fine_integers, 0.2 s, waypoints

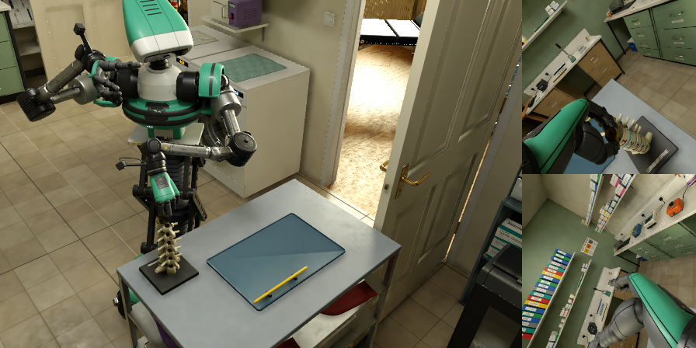R 512 45 701, 27 96 10, 94 -24 -24, 96, tips 15 -12 123, 21 106 124, 4 106 125, -13 107 122, -28 104 102. L 534 112 247, -1 0 -100, -84 -54 1, 20, tips 15 -26 124, 24 -62 126, 6 -61 125, -10 -40 62, -21 -40 56. Base. Camera 1652 445 1190, -83 -2 -56, -5 100 5
51199,4483,70055,-13963,-8070,-12772,9600,1495,-1204,12306,2111,10564,12424,395,10632,12533,-1254,10668,12163,-2814,10436,10223,53400,11226,24658,27552,-15011,-174,1971,1502,-2647,12425,2427,-6165,12619,562,-6069,12512,-1000,-3999,6229,-2089,-3960,5578,0,0,0

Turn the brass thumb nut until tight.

51150,4536,70068,-13964,-8072,-12773,9600,1492,-1200,12307,2112,10562,12425,393,10631,12533,-1256,10666,12164,-2815,10434,10224,53493,11142,24621,23820,-20404,-61,500,1574,-3659,12162,2227,-5365,12319,582,-5695,12314,-1000,-3999,5929,-2009,-3981,5444,-6,-2,-2
